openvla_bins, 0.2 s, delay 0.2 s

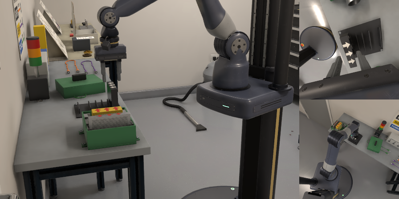R -141 -80 1422, 2 95 32, -97 10 -23, 44. Base. Camera 493, -2 -95 -32

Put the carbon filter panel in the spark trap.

128 141 132 128 128 128 101 128 128 128
